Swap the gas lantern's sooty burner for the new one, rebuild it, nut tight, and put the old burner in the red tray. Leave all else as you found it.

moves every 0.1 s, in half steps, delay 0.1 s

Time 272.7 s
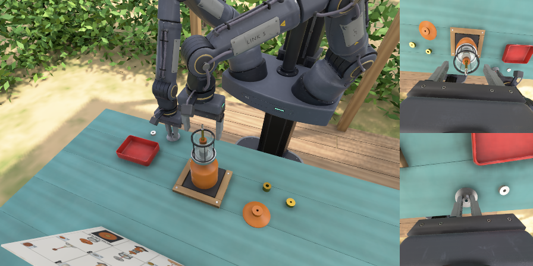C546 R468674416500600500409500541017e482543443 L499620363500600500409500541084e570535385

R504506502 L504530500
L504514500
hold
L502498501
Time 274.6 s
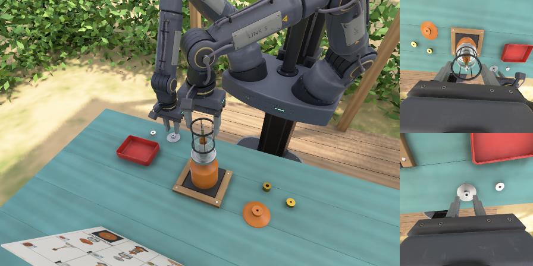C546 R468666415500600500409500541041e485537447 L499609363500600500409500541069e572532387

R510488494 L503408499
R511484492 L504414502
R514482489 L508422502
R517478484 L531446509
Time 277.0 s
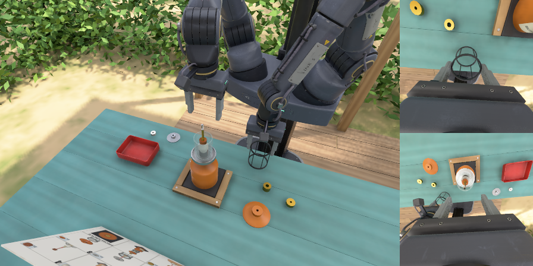C546 R500604366500600501409500541070e511525439 L548656377500600500409500541069e583527384

hold
hold
hold
hold
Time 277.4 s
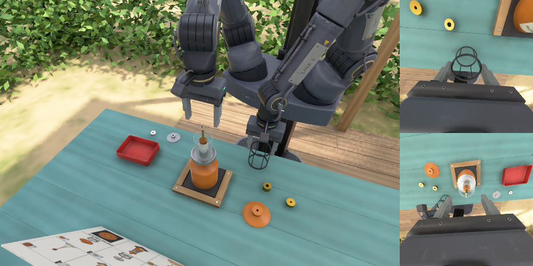C546 R499605363500600500409500541070e511526438 L548656378500600500409500541069e583527384

hold
R501500503
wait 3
R501514503 L499504502
R501532503 L499510502
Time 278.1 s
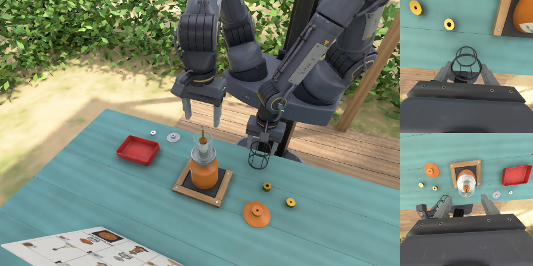C546 R499606363500600500409500541070e511526438 L548656378500600500409500541069e582527384

R499550502 L500514500
R500558500 L502514501
R502564501 L502512501
R501562503 L501510503
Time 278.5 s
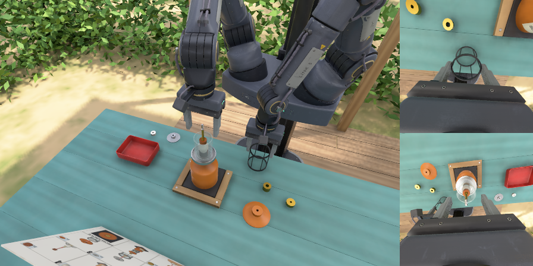C546 R499618363500600500409500541070e510529435 L548659378500600500409500541069e580529383

R501550503 L499508502
R501532503 L502506501
R501516503 L502502501
hold
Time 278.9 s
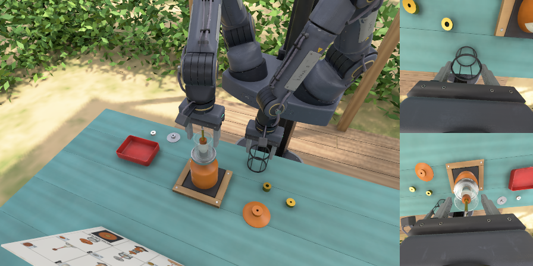C546 R499626363500600500409500541070e509531432 L548661378500600500409500541069e578530383

hold
R502498501500500500481 L501500503499500502513
hold
L502500501500500500500
hold
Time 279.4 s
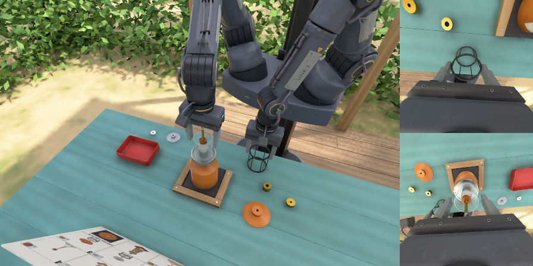C546 R499626363500600500409500541065e509531432 L548661378500600500409500541082e578530383

hold
hold
hold
R501498503
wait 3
R502486501 L501486503
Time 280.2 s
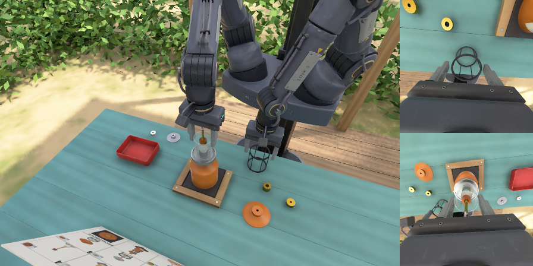C546 R499626363500600500409500541055e509531432 L548661378500600500409500541082e578530383

R502472501 L501472503
R502450501 L501458503
R502432501 L502452501500500500460
R502416501 L499464502500500500460
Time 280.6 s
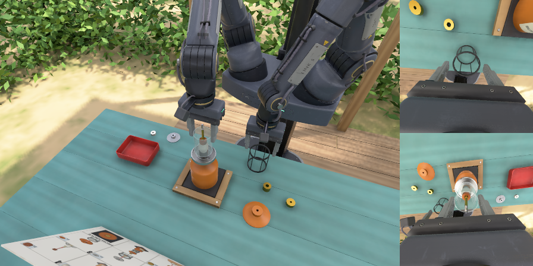C546 R499617363500600500409500541055e510528435 L548653378500600500409500541082e584525385

R502412501 L497482501500500500460
R501408503 L494490499
R501410503 L490488497500500500460
R502414501 L488486498
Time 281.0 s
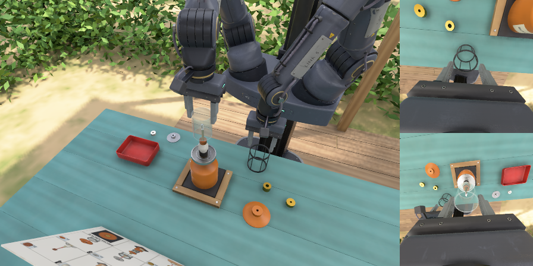C546 R499599363500600500409500541055e511525440 L547650377500600500409500541047e586524385

R497420501500498500500 L486484497
R473446504500492500500 L484482496
R444478507500486500500 L481478497
R422516507500480500500 L478472495
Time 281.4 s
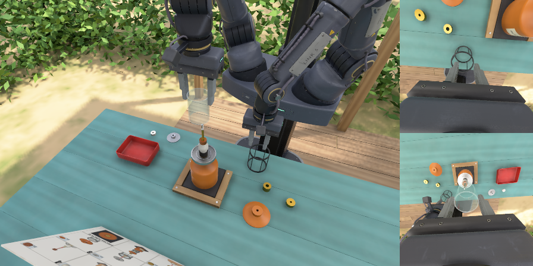C546 R493587364500600500407500536055e510525440 L543647376500600500409500541036e587524386

R418546507500476500500 L472464492e513498497
R422566507499474502500 L466456491
R431576507499474502500 L464450491
R437582508499472502500 L462444491
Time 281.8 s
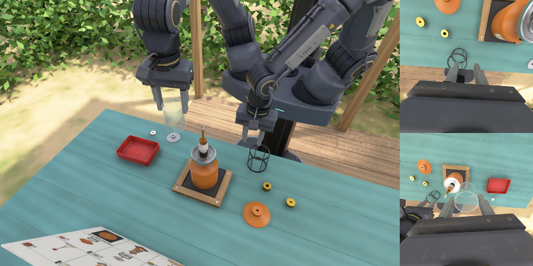C546 R477600365500600500402500519055e502530438 L536638374500600500409500541036e590523386

R444586505500474500500 L460442490
R448588505500474500500 L456438489
R450594506500474500500 L453432487
R454594506499474502500 L450428488
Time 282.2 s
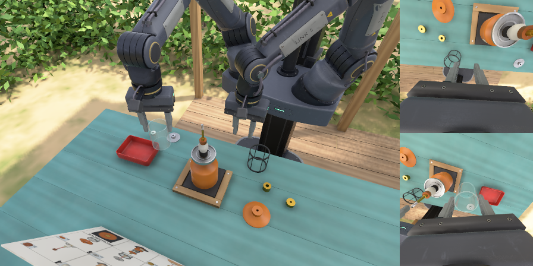C546 R467616365500600500400500502055e496536436 L528627372500600500409500541036e590522387

R457594505499474502500 L447424486
R458592503499474502500 L443422484
R460596504500474500500 L435422482
R462598503500474500500 L423430478
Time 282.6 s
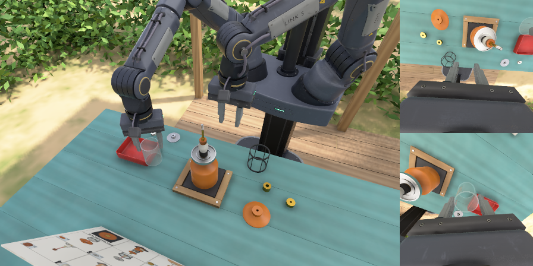C546 R456639366500600501402500480055e487549431 L514609368500600500409500541036e586524388

R464592504500474500500 L419448478
R471576503499478502500 L430482482
R480556503497486501500 L450514488
R493526501497492501500 L477520493
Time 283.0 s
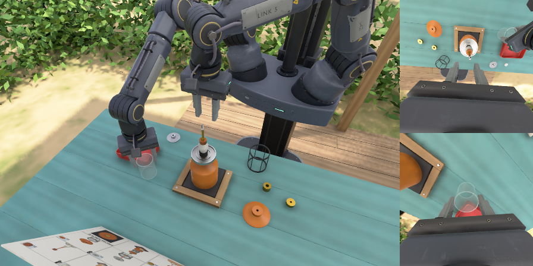C546 R450655366500600500406500466055e482558428 L501603364501600500409500541036e576529388

L493508496
hold
hold
hold
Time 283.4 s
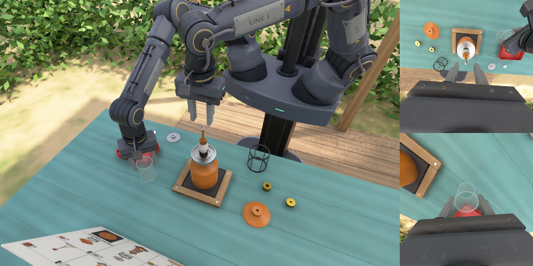C546 R449657366500600499407500464055e481560428 L499605363500600500409500541036e572532387

hold
hold
L505498503
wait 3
R502502501 L503514499
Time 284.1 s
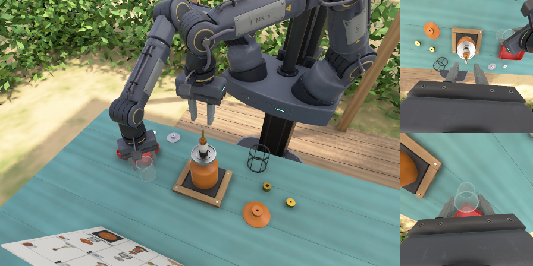C546 R449657366500600500407500464055e481560428 L499605364500600500409500541036e573532387

R503508499 L503532499
R502514501 L503552499
R502516501 L502560501
R504512502 L502562501
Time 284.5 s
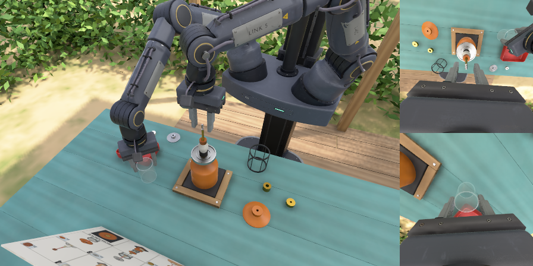C546 R449660366500600500407500464055e481562428 L499615363500600500409500541036e571534386

R504508502 L504560502
R502506501 L504548502
R502506501 L502534501
L502516501
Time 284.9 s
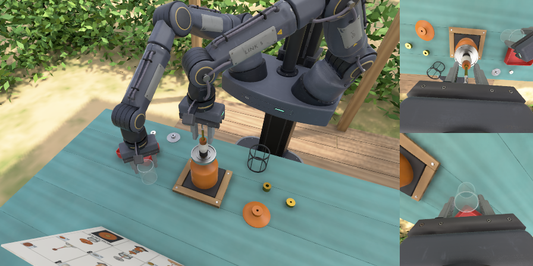C546 R449662366500600500407500464055e480563427 L499625363500600500409500541036e569537385

hold
hold
R502498501500500500513 L502496501499500502481
L502498501
L502498501500500500500
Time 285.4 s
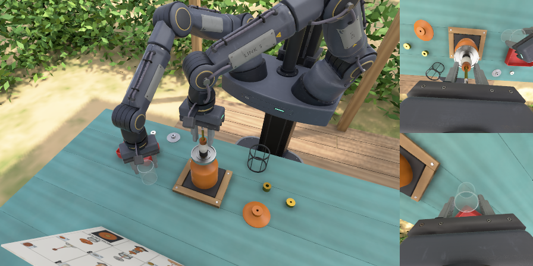C546 R449662366500600500407500464055e480563427 L499626363500600500409500541036e569536384

hold
hold
hold
hold
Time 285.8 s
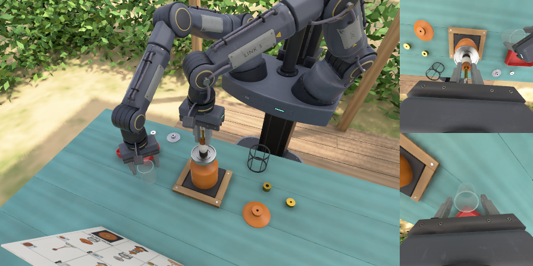C546 R449662366500600500407500464068e480563427 L499626363500600500409500541021e569537384

hold
R502484501 L504490502
R502468501 L504478502
R504452500 L502460501
R508446502500500500476 L502446501
R521444502491498495500 L502434501
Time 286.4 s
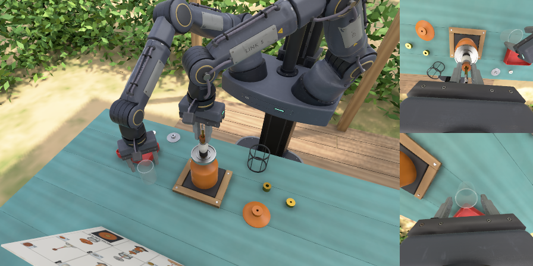C546 R450655366500600499407500464068e482558429 L499620363500600500409500541021e570535385

R541446503482494491500 L502424501
R560444506473490486500 L504424502
R573440506470488484500 L506432497500502500500
R582438507468488483500 L516460474500508500500
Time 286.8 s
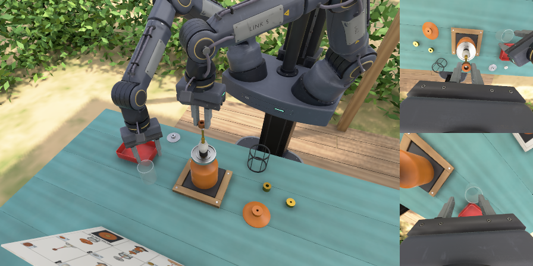C546 R459644367507599486408501460044e481546441 L499605363500600500409500541021e573531387

R585440506466488483500 L527490449500514500500
R587442507467488481500 L537524429500520500500
R588442508467486481500 L539550421500524500500
R590444508466486483500 L539568425500526500500
